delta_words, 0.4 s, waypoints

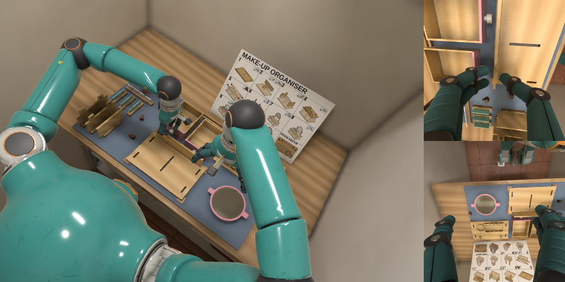R 139 657 324, 0 100 0, -83 0 55, 126, tips 0 -75 146, 12 74 147, -12 74 147. L 4 877 589, 6 100 7, -56 9 -82, 16, tips 0 17 145, 12 -16 146, -12 -16 146. Base. Camera 1020, 15 84 53, 98 -17 0

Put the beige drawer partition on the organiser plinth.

R left 1 tipaway 0 L left 1 tipaway 0 open 1t500499500i500500500m500500500 B489536498
